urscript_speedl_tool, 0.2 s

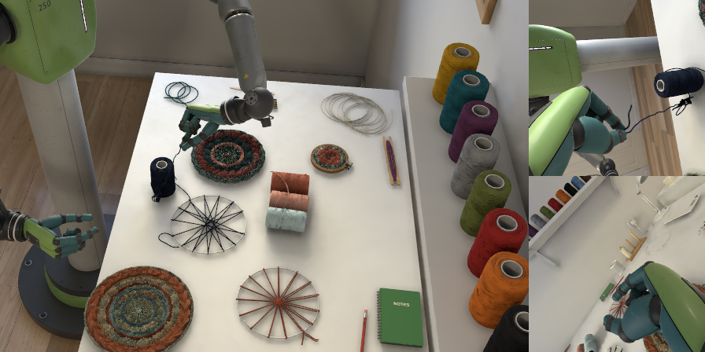R -330 1168 929, 90 4 44, 44 -1 -90, 13, tips 15 27 124, 15 66 125, 6 44 75, -10 40 66, -21 39 59. L -144 1170 1191, -60 64 -48, 63 0 -78, 0, tips 15 -42 124, 17 -51 126, 7 -45 63, -10 -43 56, -22 -42 51. Camera 1408, 3 73 68, 100 -4 0

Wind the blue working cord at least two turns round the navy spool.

speedl(in_tool([0.000, 0.000, 0.000, 0.00, 0.00, 0.00]), a=5) # right
rq_move(221) # right
set_thumb([0.000, 0.000, 0.000]) # right
set_index([0.000, 0.000, 0.000]) # right
set_middle([0.000, 0.000, 0.000]) # right
set_ring([0.000, 0.000, 0.000]) # right
set_little([0.000, 0.000, 0.000]) # right
speedl(in_tool([0.150, -0.099, -0.091, 0.03, -0.03, 0.02]), a=5) # left
rq_move(255) # left
set_thumb([0.000, 0.000, 0.000]) # left
set_index([0.000, 0.000, 0.000]) # left
set_middle([0.000, 0.000, 0.000]) # left
set_ring([0.000, 0.000, 0.000]) # left
set_little([0.000, 0.000, 0.000]) # left
